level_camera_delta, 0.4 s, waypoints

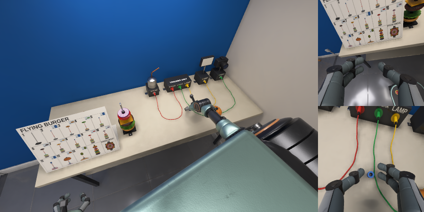R 236 791 616, -9 80 60, 88 -22 42, 29, tips 0 -23 145, 12 23 146, -12 23 146. L -343 653 38, -36 69 63, 93 27 24, 32, tips 0 25 146, 12 -24 147, -12 -24 147. Base. Head -30 52. Camera 1700, 0 79 62, 100 0 0

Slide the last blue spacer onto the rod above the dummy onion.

R500520500500500500495t500502500i500497500m500497500 L499500500500500500501t500500500i500500500m500500500 B500500500
